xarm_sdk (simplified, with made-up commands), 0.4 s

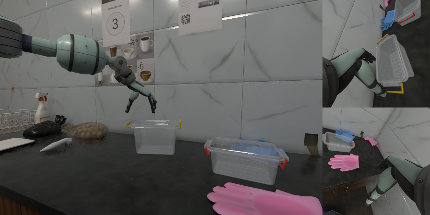R 447 76 1151, 0 0 -100, 100 0 0, 96, tips 15 -12 123, 21 106 124, 4 106 125, -13 107 122. L 470 724 1041, -1 35 -94, -100 8 4, 96, tips 15 12 123, 21 -105 124, 4 -106 126, -12 -107 122. Camera 298 60 1117, 38 92 -9, 93 -38 -1
right.set_servo_cartesian([446.5, 76.4, 1151.0, 180.0, 0.1, 90.0])
right.set_gripper_position(850)
right.move_thumb(14.9, -12.0, 123.1)
right.move_index(21.1, 105.6, 124.2)
right.move_middle(3.9, 106.3, 125.3)
right.move_ring(-12.6, 106.7, 121.6)
left.set_servo_cartesian([469.8, 723.8, 1041.2, 177.5, 20.4, -95.2])
left.set_gripper_position(850)
left.move_thumb(14.9, 11.9, 122.8)
left.move_index(21.3, -105.4, 124.2)
left.move_middle(4.1, -106.4, 125.6)
left.move_ring(-12.3, -107.1, 121.7)

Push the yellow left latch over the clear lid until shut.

right.set_servo_cartesian([447.0, 76.7, 1150.9, 180.0, 0.1, 90.0])
left.set_servo_cartesian([468.1, 724.9, 1035.3, 174.8, 20.9, -100.5])
left.move_thumb(14.9, 12.0, 122.7)
left.move_index(21.2, -105.8, 124.7)
left.move_middle(4.2, -106.7, 125.6)
left.move_ring(-12.2, -107.2, 121.7)
